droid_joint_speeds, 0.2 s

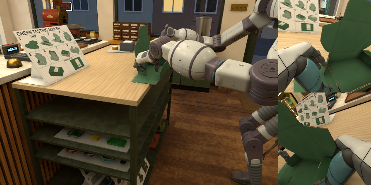R joints 67 39 -39 94 84 -54 40, 776 -71 935, -25 80 -55, 97 19 -16, 84, tips 24 6 153, 30 109 154, 5 110 154. L joints 60 56 -37 105 79 -48 37, 733 211 922, -8 -66 -75, -99 10 2, 61, tips 21 -17 153, 30 -98 155, 6 -99 154. Torso joints 447. Base. Camera 469 1294 1240, 26 -88 -39, -96 -29 1

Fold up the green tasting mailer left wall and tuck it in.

[0.01, 0.00, 0.00, 0.01, -0.01, -0.01, 0.02, 0.43, 0.000, 0.000, 0.000, 0.000, 0.000, 0.000, 0.000, 0.000, 0.000, -0.04, 0.24, -0.01, 0.22, -0.39, 0.07, 0.53, 0.48, 0.000, 0.000, 0.000, 0.000, 0.000, -0.005, 0.000, 0.000, 0.000, -0.005, 0.000, 0.000, 0.00]
